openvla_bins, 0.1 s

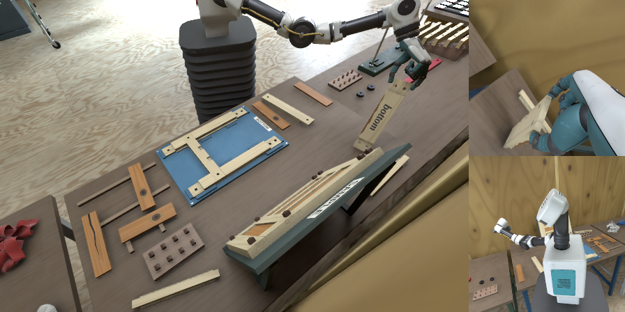R 573 -249 786, -17 79 59, 76 49 -44, 36, tips 16 12 124, 15 81 125, 6 45 63, -10 42 56, -22 41 51. Base. Camera 1560, -6 -61 -79

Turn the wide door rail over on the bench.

127 125 123 130 129 127 56 128 128 128 128 128 128 128 128 128 128 128 128 128 128 128 128 128 128
